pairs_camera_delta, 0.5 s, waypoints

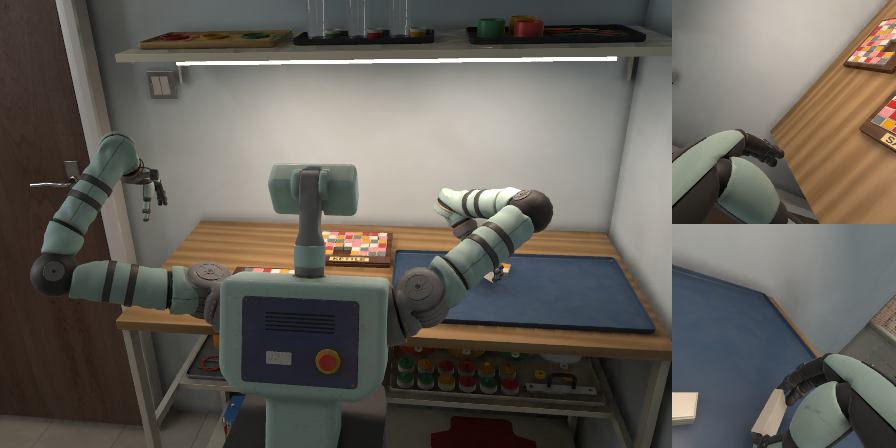R 395 125 1531, 27 86 44, 42 30 -85, 44, tips 13 11 104, 18 68 105, 3 67 105. L -439 -36 1446, 4 91 41, -15 41 -90, 81, tips 13 10 103, 18 -89 104, 3 -90 105. Base. Camera 1643, -3 -91 -41

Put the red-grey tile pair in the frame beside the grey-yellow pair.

R: position x=-3 y=+9 z=+2 rotation rx=+15.2 ry=+18.0 rz=-26.1 grip=-15 thumb thumb_x=+1 thumb_y=+10 thumb_z=-1 index index_x=-1 index_y=-8 index_z=-1 middle middle_x=+0 middle_y=-1 middle_z=+0 | L: position x=+0 y=+0 z=+0 | base forward=+0 left=+0 turn_left=+0.0
